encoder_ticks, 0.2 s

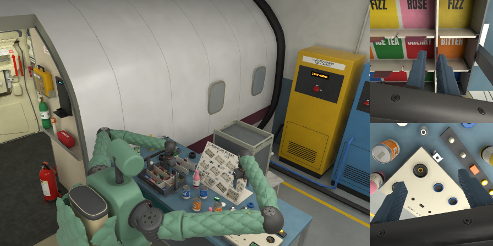R joints 112 55 -104 108 103 -89 -8, 737 -290 240, 0 0 -100, 87 -49 0, 76. L joints 88 60 -89 125 88 -90 52, 630 252 106, 0 0 -100, -22 -97 0, 16. Torso joints 662. Base. Camera -604 -1103 1447, 63 62 -46, 71 -70 3
3321,2669,860,3282,3217,1035,1953,76,3045,2726,1039,3466,3052,1027,2641,16,662,0,0,2048

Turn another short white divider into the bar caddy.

3322,2669,860,3282,3217,1035,1953,76,3048,2724,1045,3437,3058,1021,2507,46,662,0,0,2048
